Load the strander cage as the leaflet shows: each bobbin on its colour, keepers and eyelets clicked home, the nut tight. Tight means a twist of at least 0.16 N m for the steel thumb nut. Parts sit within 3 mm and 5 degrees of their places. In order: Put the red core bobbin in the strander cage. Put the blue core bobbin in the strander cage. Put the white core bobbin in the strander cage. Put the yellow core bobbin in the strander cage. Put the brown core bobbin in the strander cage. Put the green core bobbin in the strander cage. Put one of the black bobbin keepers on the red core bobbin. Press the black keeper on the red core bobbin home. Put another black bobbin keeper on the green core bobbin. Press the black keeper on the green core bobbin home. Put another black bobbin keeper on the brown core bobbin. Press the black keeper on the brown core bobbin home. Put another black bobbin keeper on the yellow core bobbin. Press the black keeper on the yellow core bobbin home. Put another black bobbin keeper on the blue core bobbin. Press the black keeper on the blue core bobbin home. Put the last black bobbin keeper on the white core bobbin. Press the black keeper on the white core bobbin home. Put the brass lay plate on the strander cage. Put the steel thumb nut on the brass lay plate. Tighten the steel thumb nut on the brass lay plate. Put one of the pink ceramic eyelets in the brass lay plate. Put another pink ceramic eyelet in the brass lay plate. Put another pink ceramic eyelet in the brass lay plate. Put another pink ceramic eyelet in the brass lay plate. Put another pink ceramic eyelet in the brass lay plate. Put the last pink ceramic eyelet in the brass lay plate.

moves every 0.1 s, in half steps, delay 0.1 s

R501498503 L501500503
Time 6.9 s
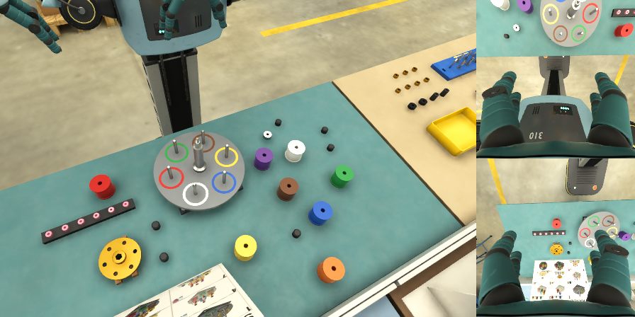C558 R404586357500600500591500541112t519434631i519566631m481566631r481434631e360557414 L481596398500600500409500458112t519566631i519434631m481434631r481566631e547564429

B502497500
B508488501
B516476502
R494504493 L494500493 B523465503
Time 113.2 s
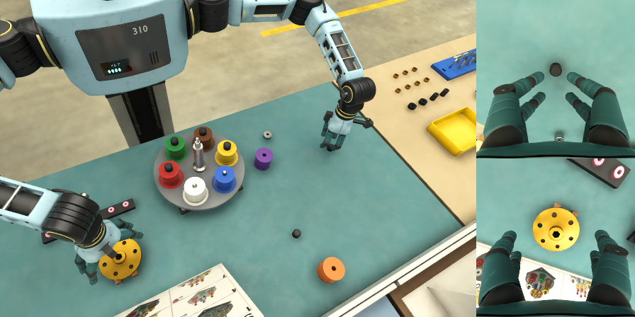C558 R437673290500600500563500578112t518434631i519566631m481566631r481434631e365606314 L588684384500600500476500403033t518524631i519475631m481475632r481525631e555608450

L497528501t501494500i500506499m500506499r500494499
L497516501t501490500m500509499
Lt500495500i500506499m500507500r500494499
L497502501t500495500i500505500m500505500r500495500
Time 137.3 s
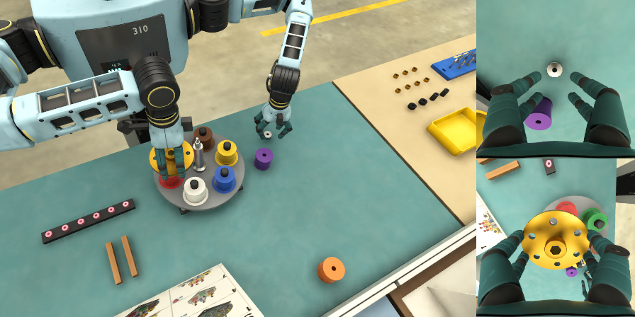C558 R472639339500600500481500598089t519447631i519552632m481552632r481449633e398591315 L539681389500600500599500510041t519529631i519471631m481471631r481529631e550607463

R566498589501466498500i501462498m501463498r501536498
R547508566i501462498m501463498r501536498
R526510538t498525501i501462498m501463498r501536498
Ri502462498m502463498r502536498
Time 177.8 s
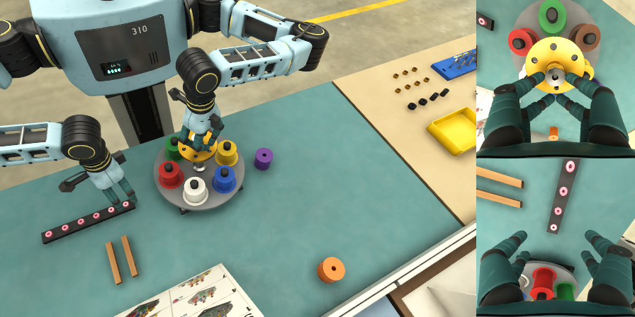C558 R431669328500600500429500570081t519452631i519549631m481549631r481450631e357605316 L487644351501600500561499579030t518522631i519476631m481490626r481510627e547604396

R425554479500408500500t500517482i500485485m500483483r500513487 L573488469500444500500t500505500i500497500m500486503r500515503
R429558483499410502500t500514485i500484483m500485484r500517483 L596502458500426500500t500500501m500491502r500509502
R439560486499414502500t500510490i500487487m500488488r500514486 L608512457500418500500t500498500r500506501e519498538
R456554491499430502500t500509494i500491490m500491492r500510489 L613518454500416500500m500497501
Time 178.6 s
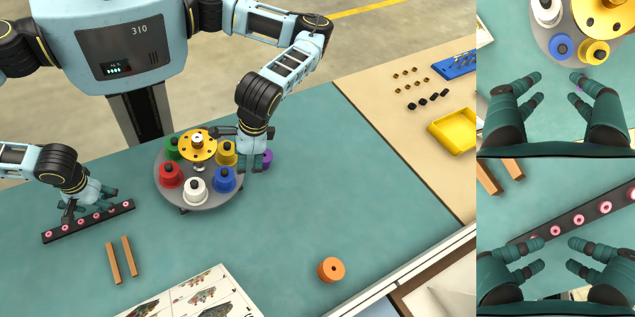C558 R415685323500600500400500499027t519479609i519522609m481521609r481477610e341610326 L517646338499600501488499599040t519528631i519471631m481472631r481528631e552604404

Rt500503498i500498498m500497498r500503498 L605520458499420497500
Rt500501500i500498500m500498500r500503500 L585516465499434497500
Rt500502499i500497499m500497499r500503499 L562512475499452497500
Rt500499501i500499501m500500501r500501501 L537508487499472497500
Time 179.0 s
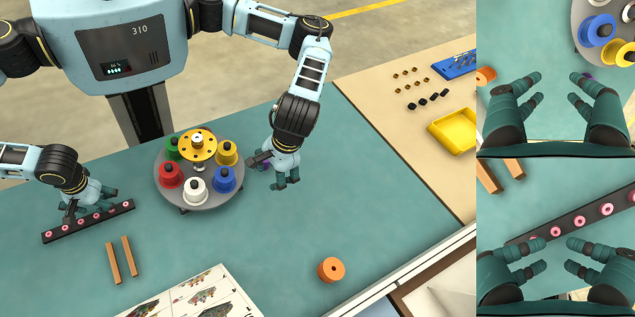C558 R415686323500600500400500498023t519481609i519520608m481519609r481480609e341610326 L532649331499600501449498586040t519528631i519471631m481472631r481528631e552605404

L517504494
hold
L502500501498498499500
hold
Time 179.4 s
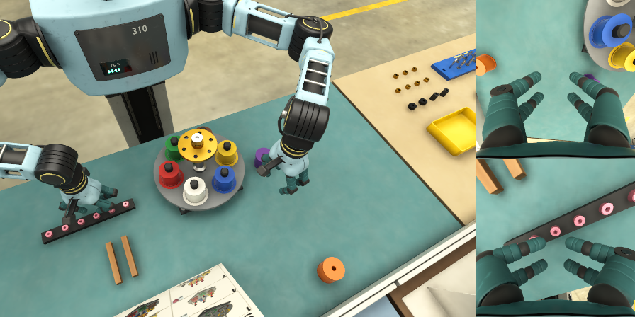C558 R415686323500600500400500498023t519480609i519520609m481519609r481480609e341610326 L536650329500600501441499581040t519528631i519471631m481472631r481528631e551605403

hold
R499514502
R500530500499500502500
R500540500
R502540501
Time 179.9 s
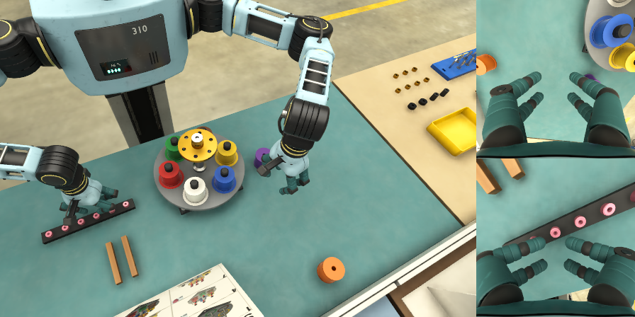C558 R415688323500600500400500498023t519480609i519520609m481519609r481480609e341611326 L536650329500600500441499581040t519528631i519471631m481472631r481528631e551605404

R499534502500500500500
R499524502
R499514502
hold
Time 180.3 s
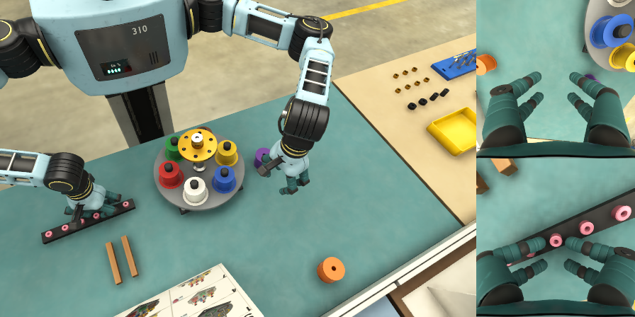C558 R415693322499600500400499498023t519480609i519520609m481519609r481480609e343613324 L536650329500600500441499581040t519528631i519471631m481472631r481528631e551605404

R499504502
hold
Rt500504501i500495501m500495500r500505500
hold
Rt500504501m500495500r500505500
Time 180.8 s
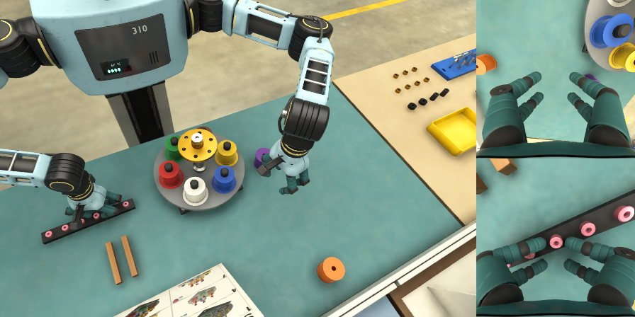C558 R415694322500600500400500498021t519481609i519519609m481519609r481481610e343613324 L536650329500600500441500581040t519528631i519471631m481472631r481528631e551605404

Rt500505500i500495500m500495499r500505499
Rt500505500i500501500m500495499r500505499
Rt500499500i500501500m500495500r500505500
Rm500495500r500505500
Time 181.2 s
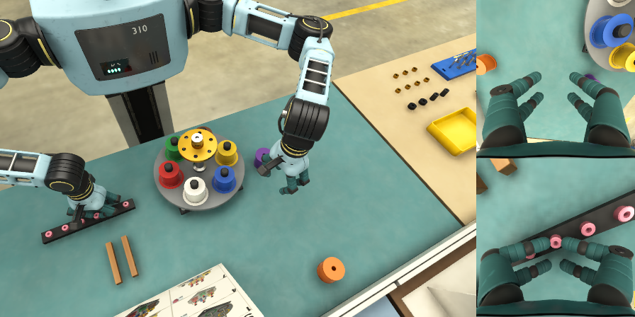C558 R415694322500600500400500498012t519487609i519515609m481512609r481487609e343613324 L536650329500600500441500581040t519528631i519471631m481472631r481528631e551605404

Rm500495500r500505500
Rm500495500r500505500
R499494502t500500501m500500499r500500499
R499486502t500501500i500499500m500500499r500500499
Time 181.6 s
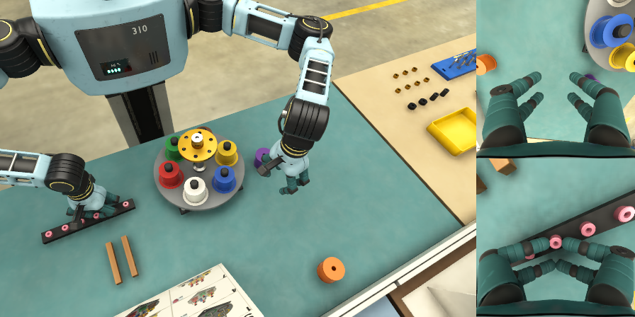C558 R415694322500600500400500498013t519485608i519515608m481507609r481493609e343613324 L536650329500600500441500581040t519528631i519471631m481472631r481528631e551605404

R499478502i500498500m500499499r500501499
R499474502i500498499
R499474504m500499499r500501499
R499474504i500498499
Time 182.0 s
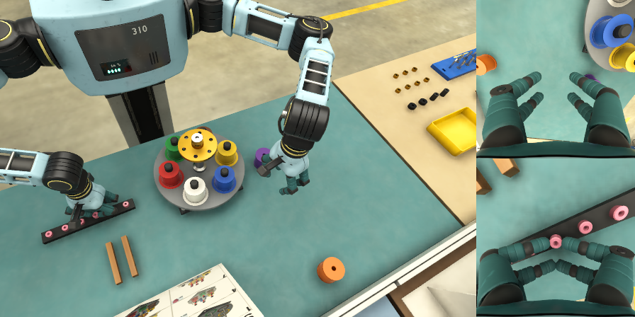C558 R415691322500600500400500498013t519486608i519515609m481507609r481493609e342612325 L536650329500600500441499581040t519528631i519471631m481472631r481528631e551605404

R499480502r500501499
hold
hold
hold
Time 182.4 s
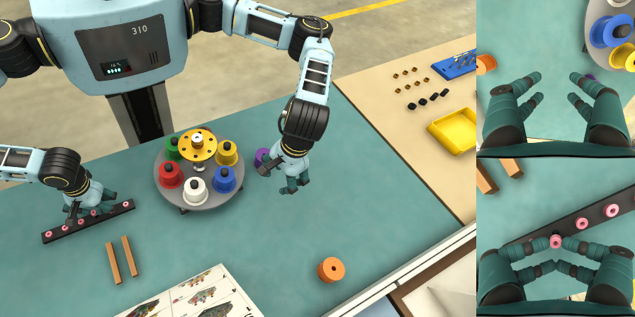C558 R415688323500600500400500498013t519486609i519515609m481507608r481493608e342611325 L536650329500600500441499581040t519528631i519471631m481472631r481528631e551605404

hold
R509488504500488500500e513488490
R522476504500472500500e519486484
R539456505500450500500
R554440504500430500500
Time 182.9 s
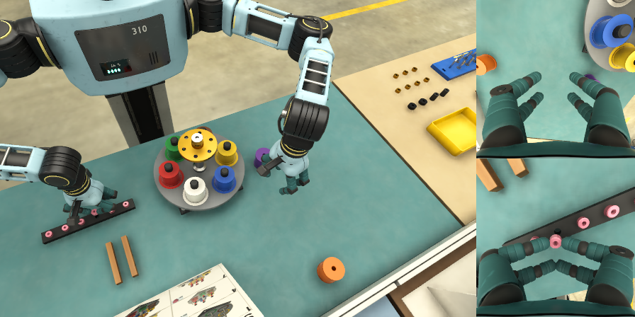C558 R416687323500600500400500492013t519486609i519515609m481507608r481493608e343610324 L536650329500600500441500581040t519528631i519471631m481472631r481528631e551605404

R564428506500418500500
R570424508500410500500
R574422510500408500500
R575424512500406500500e573464469
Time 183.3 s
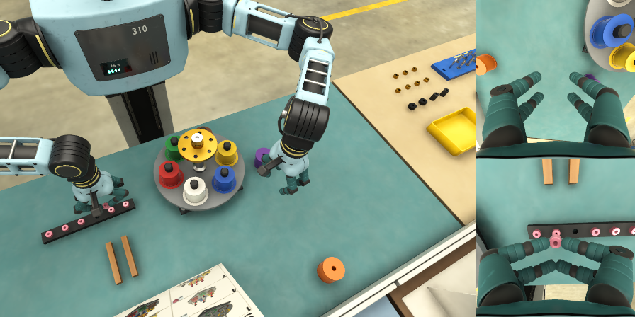C558 R425677323499600500412499453013t519486609i519515609m481507608r481493608e351607319 L536650329500600500441500581040t519528631i519471631m481472631r481528631e551605404

R577426513501406498500
R578428516501406498500
R581432519501408498500
R582434522500408500500
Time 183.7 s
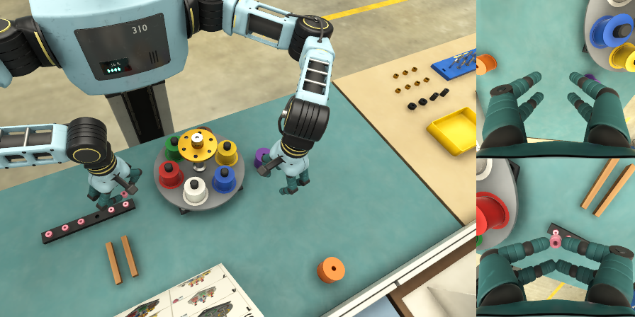C558 R438665325500600500447500415013t519486609i519515609m481507608r481493608e362601315 L536650329500600500441500581040t519528631i519471631m481472631r481528631e551605404

R585440525500406500500
R588444528500406500500
R590452534501406498500
R590458538501406498500
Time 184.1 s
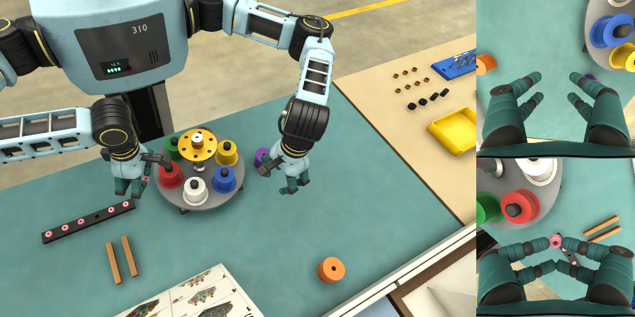C558 R451655328499600500496499400013t519486609i519515608m481507608r481493608e377597312 L536650329500600500441499581040t519528631i519471631m481472631r481528631e551605404

R591466541501406498500e601486510
R593472543501408498500e601486516
R592480545501408498500
R586488545501414498500
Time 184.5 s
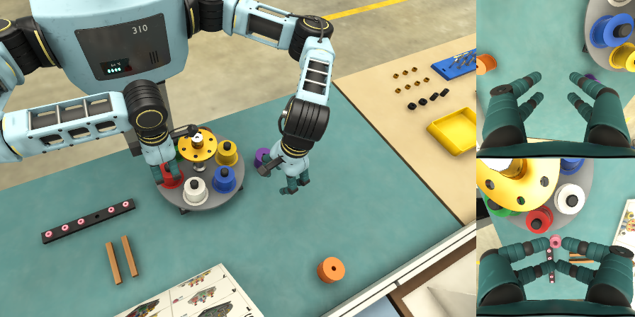C558 R466649334499600500547500412013t519486609i519515608m481507608r481493608e393595313 L536650329500600500441500581040t519528631i519471631m481472631r481528631e551605404

R567500537501428498500
R547508527499446497500
R526508517499468497500
R510506508
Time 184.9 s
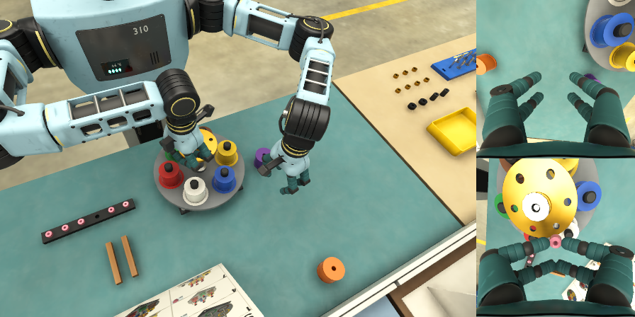C558 R479648340499600500579501439013t519486609i519515608m481507608r481493608e406595317 L536650329499600500441499581040t519528631i519471631m481472631r481528631e551605404

R501502503
hold
hold
hold
hold
